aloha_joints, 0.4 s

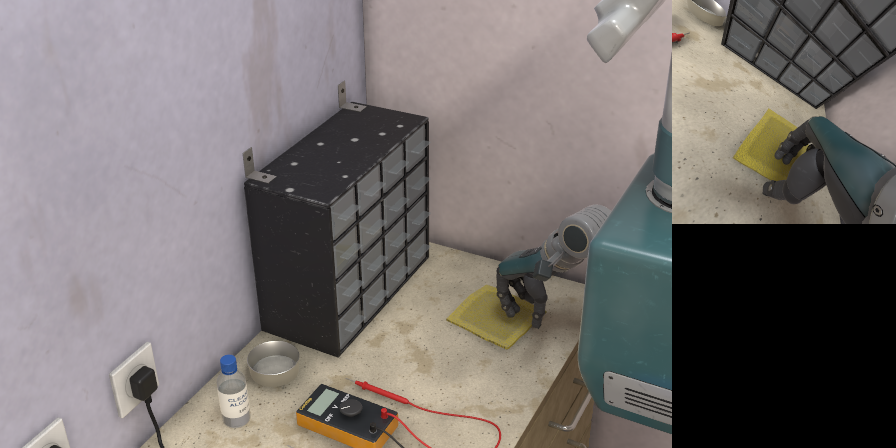R joints -23 23 30 111 36 -61 -8, 367 -415 35, 2 0 -100, 99 -16 2, 33, tips 19 6 125, 21 54 125, 4 54 125, -9 34 102, -20 37 102. Torso joints 768. Camera -87 821 1025, 47 -71 -53, -85 -52 -5
[-0.406, 0.406, 0.517, 1.940, 0.629, -1.061, -0.140, 0.34, 0.019, 0.006, 0.125, 0.021, 0.054, 0.125, 0.004, 0.054, 0.125, -0.009, 0.034, 0.102, -0.020, 0.037, 0.102, 0.768]

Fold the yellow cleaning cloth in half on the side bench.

[-0.403, 0.386, 0.493, 1.884, 0.616, -0.999, -0.168, 0.35, 0.018, 0.006, 0.125, 0.021, 0.054, 0.125, 0.004, 0.055, 0.125, -0.008, 0.023, 0.085, -0.016, 0.031, 0.096, 0.768]
